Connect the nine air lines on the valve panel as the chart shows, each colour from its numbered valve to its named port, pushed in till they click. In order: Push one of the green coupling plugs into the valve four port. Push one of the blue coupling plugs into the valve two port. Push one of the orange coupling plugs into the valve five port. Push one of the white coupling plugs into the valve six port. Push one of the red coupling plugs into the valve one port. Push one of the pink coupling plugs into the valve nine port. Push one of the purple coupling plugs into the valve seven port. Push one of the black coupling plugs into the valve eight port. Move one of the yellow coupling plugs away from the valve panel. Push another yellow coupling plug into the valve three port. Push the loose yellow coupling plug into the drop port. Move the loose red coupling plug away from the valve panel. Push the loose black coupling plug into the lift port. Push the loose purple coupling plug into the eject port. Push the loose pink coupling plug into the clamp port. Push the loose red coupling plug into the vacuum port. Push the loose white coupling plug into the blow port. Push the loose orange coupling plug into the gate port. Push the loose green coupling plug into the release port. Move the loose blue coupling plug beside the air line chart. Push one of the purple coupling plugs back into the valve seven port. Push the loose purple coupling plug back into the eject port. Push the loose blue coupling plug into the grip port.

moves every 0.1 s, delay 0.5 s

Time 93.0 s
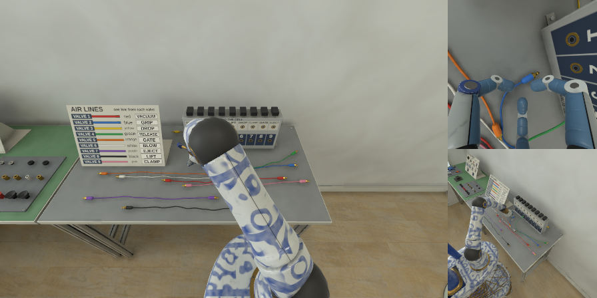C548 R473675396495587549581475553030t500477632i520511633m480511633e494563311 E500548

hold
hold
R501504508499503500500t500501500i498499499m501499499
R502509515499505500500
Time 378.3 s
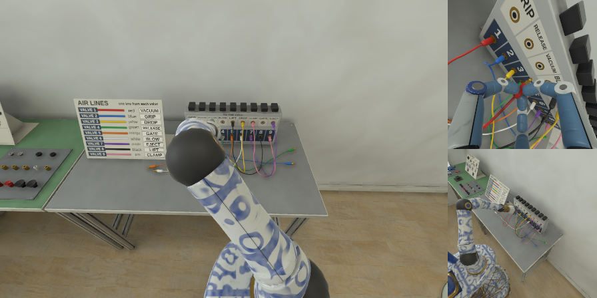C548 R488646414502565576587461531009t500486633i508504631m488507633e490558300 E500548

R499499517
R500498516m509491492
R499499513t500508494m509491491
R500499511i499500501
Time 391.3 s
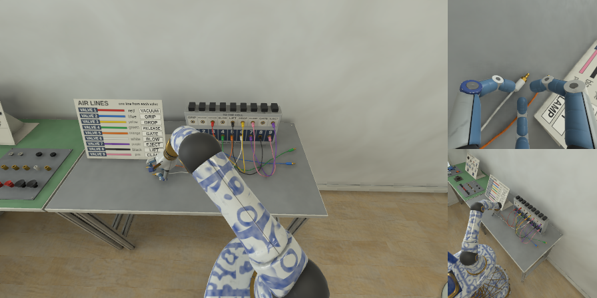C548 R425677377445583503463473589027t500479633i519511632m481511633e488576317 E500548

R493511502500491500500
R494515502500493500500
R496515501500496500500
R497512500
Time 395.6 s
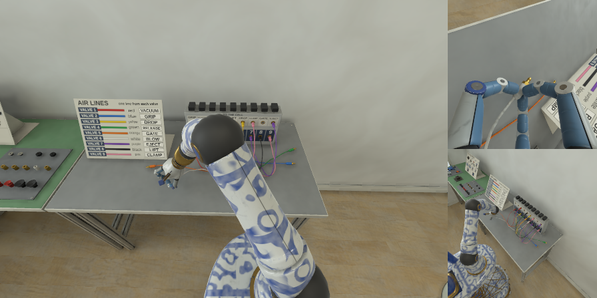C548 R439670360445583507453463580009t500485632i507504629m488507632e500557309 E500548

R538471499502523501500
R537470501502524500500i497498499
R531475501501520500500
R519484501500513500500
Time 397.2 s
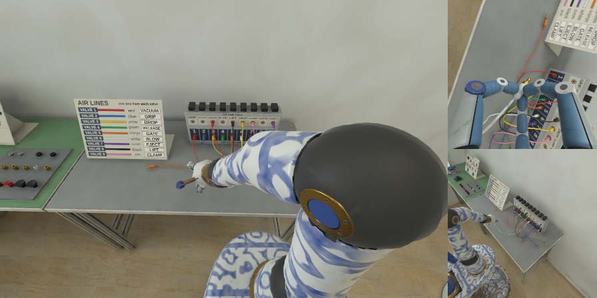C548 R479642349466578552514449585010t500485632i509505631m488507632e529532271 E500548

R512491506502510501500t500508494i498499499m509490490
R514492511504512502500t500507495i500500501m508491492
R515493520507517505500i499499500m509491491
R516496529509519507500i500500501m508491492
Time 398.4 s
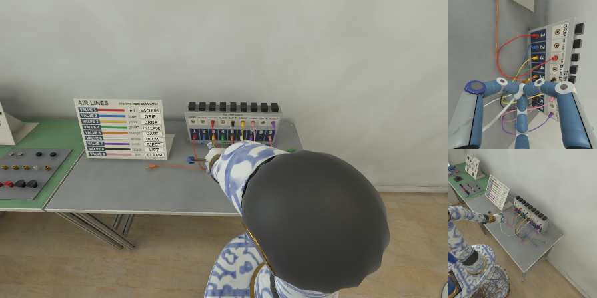C548 R494636367487565575558444559010t500485632i509505631m488507632e515534267 E500548

R505513546495509505500
R503515545497505503500i497498499
R502512538499502502500
R501506530
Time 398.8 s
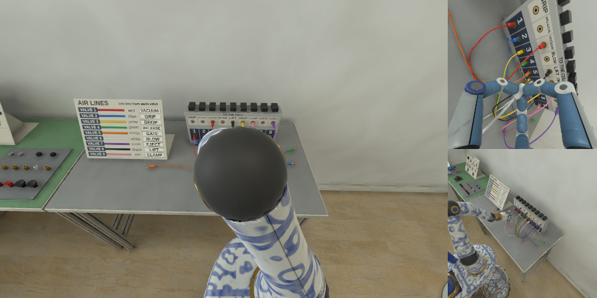C548 R498639386496559580578452539010t500485632i509505631m488506632e505540282 E500548

R500501518
R500500508
Rt500508496i492496494m511494493
Rt500507496i493497495m510495494
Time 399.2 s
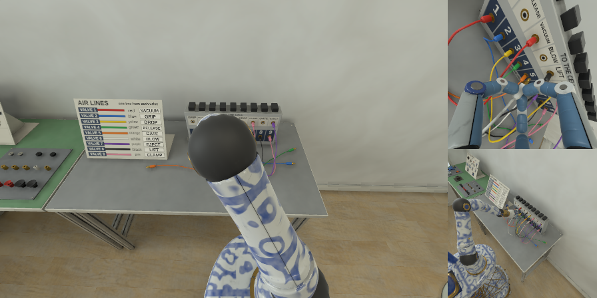C548 R501644405502564577587461530010t500485632i508505631m488506632e501549297 E500548

hold
Rt500507496i495497497
hold
hold
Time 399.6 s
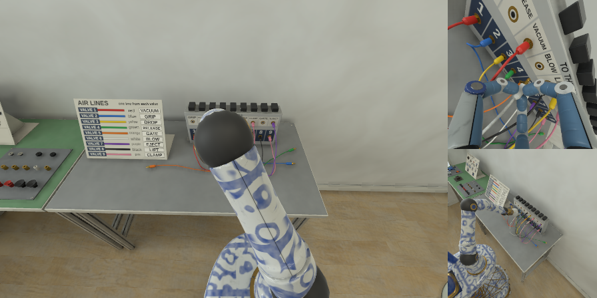C548 R501646414502564577587462530010t500485632i508505631m488506632e501552304 E500548

hold
hold
hold
Ri496498498m509494494
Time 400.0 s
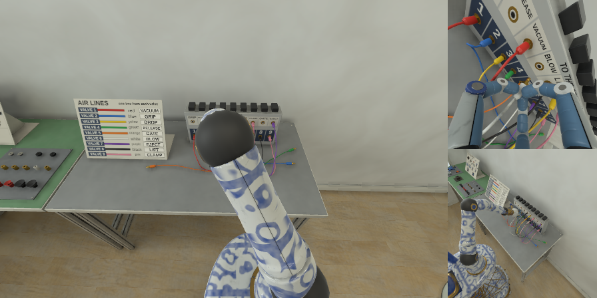C548 R501646414502564577587462530008t500486632i506504629m488507633e501552304 E500548

hold
hold
R499498504499501500500i497498499
R498496512499502500500m508494494
R498496517500502500500
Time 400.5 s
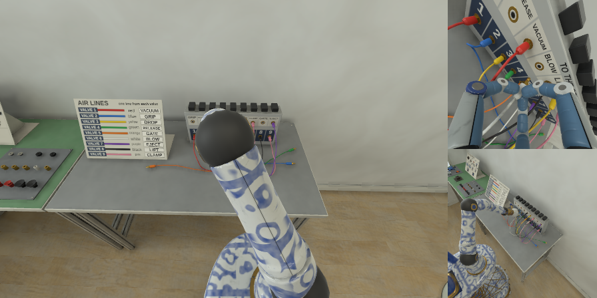C548 R501646414501564577587462530007t500486632i506504629m488507633e502552304 E500548

R498497517500502500500t500506497
R500498514m507495495
R500499512i498498500
R500500509
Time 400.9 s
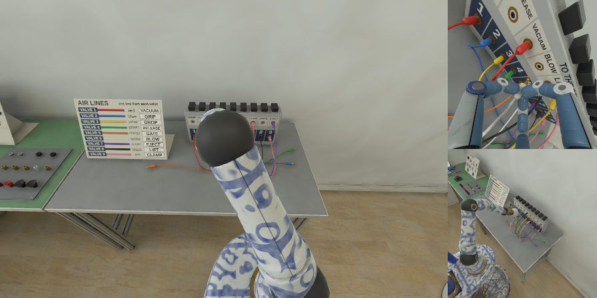C548 R501646414502564577587462530007t500486632i506504629m489508633e501553305 E500548

R500501507t500505497i498499500m507495495
R500501507i499499500
R501501508
R501500507
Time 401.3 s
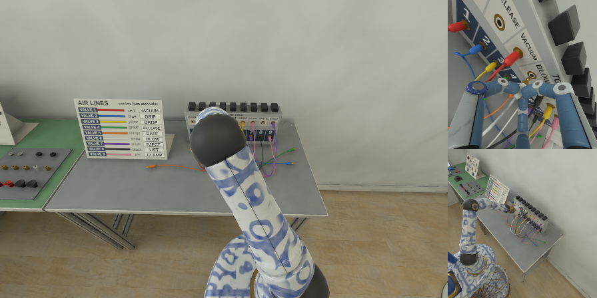C548 R501645421504565576588462528007t500486633i506504629m489508633e499556307 E500548

hold
hold
hold
R501500503506501500500t500507496i498499501m510494494
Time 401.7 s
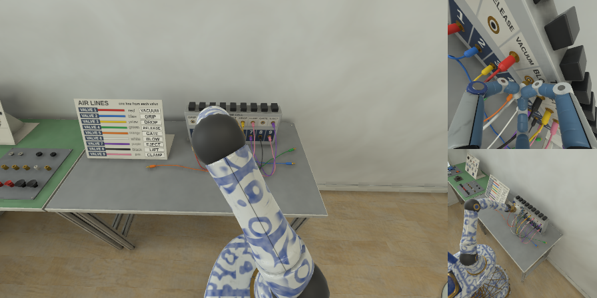C548 R500645424504565576588462528007t500486633i505503628m488508633e499558310 E500548

R501499503511501500500t500511493i494496497m514491489
R501499504511500500500t500514491i491495495m517490486
R502499505508500500500t500514490i491495493m518490485
R502498506
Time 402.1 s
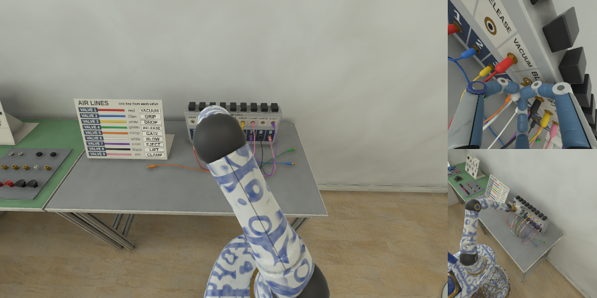C548 R500645425504565576588462528006t500486633i504502627m488507633e499558310 E500548

R501499507t500515490m519490485
hold
hold
hold
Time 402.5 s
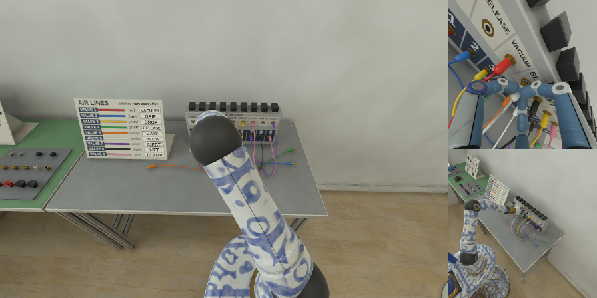C548 R501645426504556583588459523006t500485634i504502628m487507634e497559310 E500548

R501499504t500513491i495497498m517491487
R501499503t500506494i502501502m509495492
R501499501t500499498i511506506m500500497
R501499499502500500500t500496499i514508507m497502499
R501501494507500500500i513507506m496502499
R500503488513499499500t500497500i507504503m496502500e487506495
R499505486516498499500t500497500e483510496
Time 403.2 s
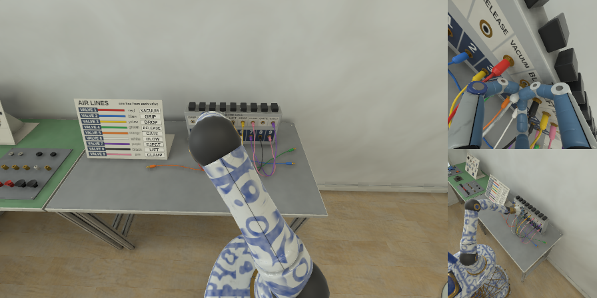C548 R501644426504554584588458523005t500486634i502501625m487507634e497560310 E500548

R498505486517498499500i500500501m497502501e483513498
R499505486516499499500i499500500e483516500
R499505487515499499500e483518502
R499503491510499500500e488513502
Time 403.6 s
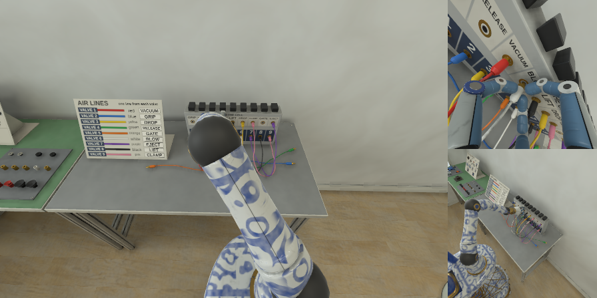C548 R501644425504550586588458521017t500483633i514508632m486508632e496560309 E500548

R500501496505499500500m501499500
Rt500501500
hold
Rt500502500i497498500m502499500
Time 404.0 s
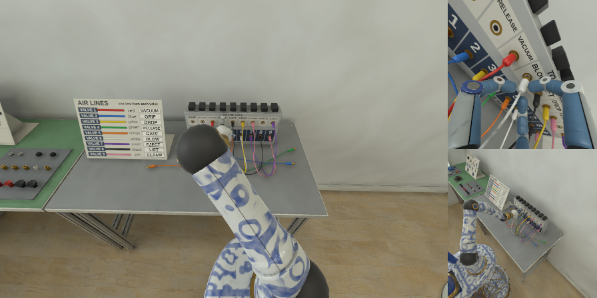C548 R500645420502530595587453513023t500480632i516509633m483510632e490564308 E500548

R500500500t500505500i495497500m504498500
Rm504498500
Rt500504500i495497500m504497500
Rt500504500i495497500m504497500
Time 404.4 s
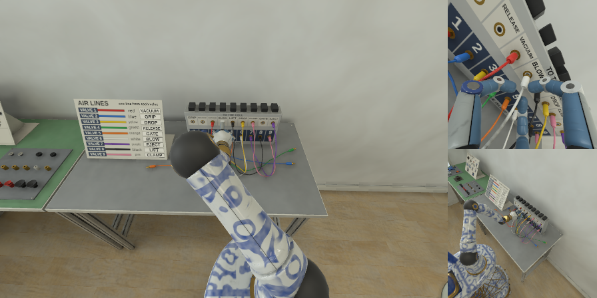C548 R500646418501521598587451509022t500480632i516510633m483510633e487568309 E500548

Rt500504500i495497499m504497500
Rt500504500i495497499m505498500
Rt500504500i495497500m505498500
Rt500505500m505498500
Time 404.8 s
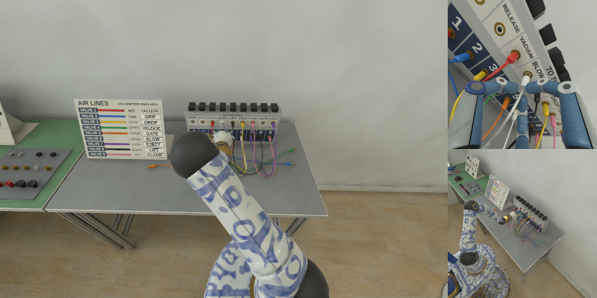C548 R500646418501521598587451509014t500485632i512507633m486508633e487568309 E500548

Rt500505500i495497500m505498500
Rt500501499i498498498m502499498
Rt500510492i486491487m514492488
Rt500519484i477486474m524486475
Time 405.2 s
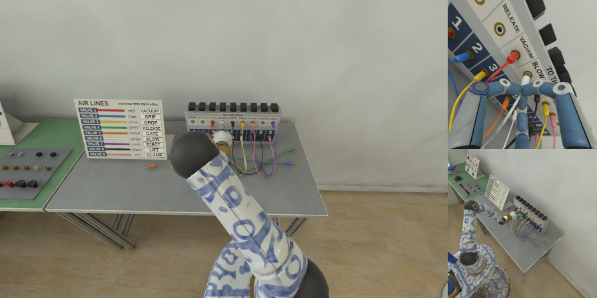C548 R500646418501521598587451509003t500490632i506504632m490505633e487568309 E500548

Rt500524478i471483463m529483465
Rt500523479m529484466
Ri472484464
R500500501
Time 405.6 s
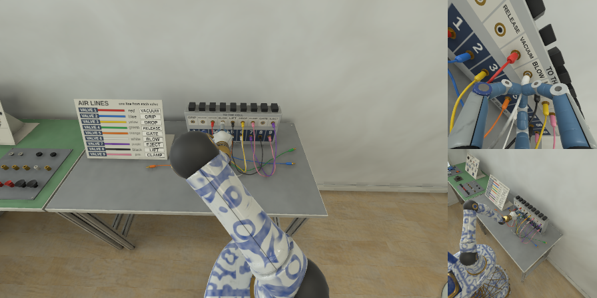C548 R500646418501521598587451509000t500491634i505504635m492505635e487568309 E500548

R500500504
R501500507
R501499509
R501499511i472483465
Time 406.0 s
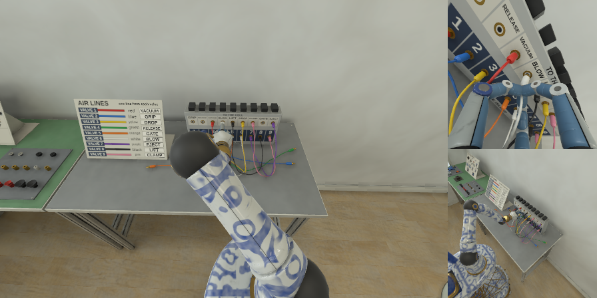C548 R500646418501521598587451509000t500493632i504503633m493504633e487568309 E500548

R501500513
R501500514
R501499515
R501499516m529484467
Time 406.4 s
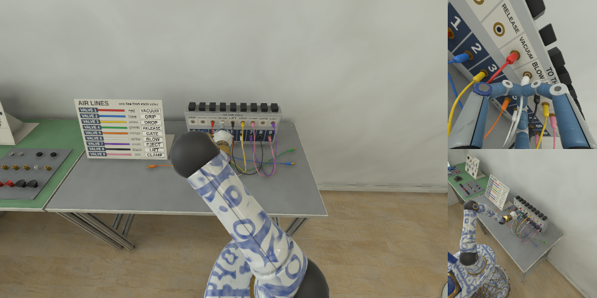C548 R500646419501521598587451509000t500493632i504503633m493504633e487568310 E500548

R501500513
Rt500522480
hold
hold
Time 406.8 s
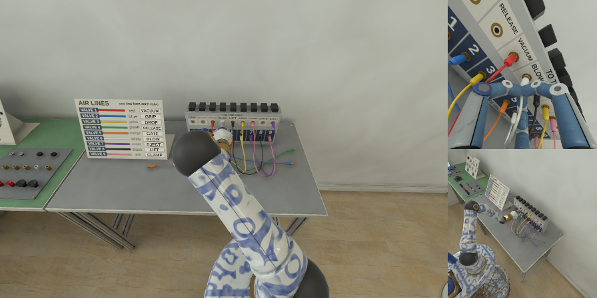C548 R500645422501521598587451509000t500493632i504503633m493504632e488569311 E500548

R501501507t500519483i475485470m526486472
R500500502t500506492i489493486m513493487
R500500500t500490500i508504498m495504498
R499500498t500484503i516509501m488508501
R499500497t500483503i517511502m486510502
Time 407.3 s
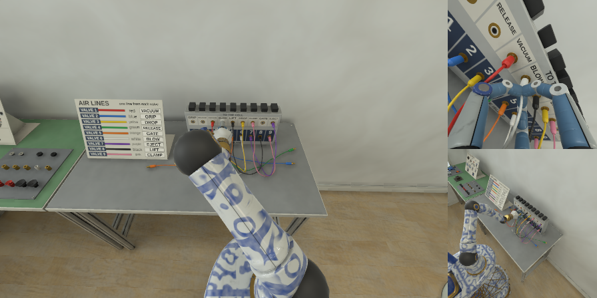C547 R500645423501521598587451510000t500493632i504503633m493504632e488569312 E500548

R500498494t500487502i512507502m488508503
R500490489t500493500i504502501m496503501
R499481483499499500500m500500501
R495474472498498498500t500499500e508470471
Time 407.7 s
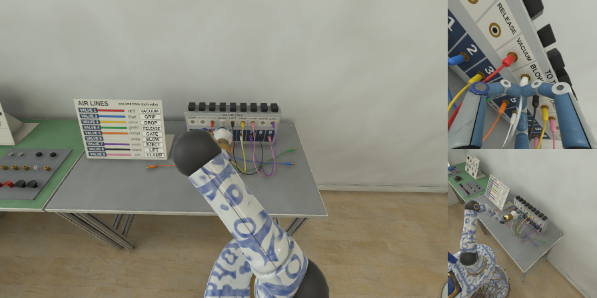C548 R500645421501521598587451509003t500489630i507503630m491504630e488568310 E500548

R488474464496496496500t500502500i499500500m501499500e510466463
R472484466491490492500t500504500e512469464
R459496474486485489500t500504500e513475472
R451504481483481487500t500503500
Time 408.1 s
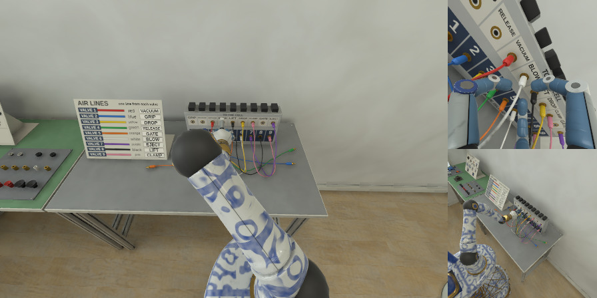C548 R500643417501521598587451510034t500473633i521512633m479512633e488566308 E500548

R449507486482478487500
R451506489482477488500
R453504491482476490500
R457502491483477492500
